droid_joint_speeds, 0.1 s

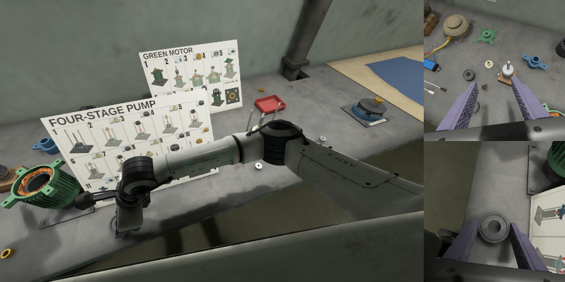R joints 64 -5 -93 93 -115 59 -1, 273 239 28, -9 51 -85, 99 17 0, 57. L joints 85 107 -56 113 -103 91 44, 358 610 330, 44 37 -82, 65 -76 0, 63. Torso joints 386. Base. Camera 144 -12 528, 60 -10 -79, -16 -99 0

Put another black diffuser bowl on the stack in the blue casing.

[0.07, 0.02, 0.06, 0.08, 0.06, 0.07, 0.03, 0.63, 0.00, 0.00, 0.00, 0.00, 0.00, 0.00, 0.00, 0.50, 0.001, 0.000, 0.000, 0.00]
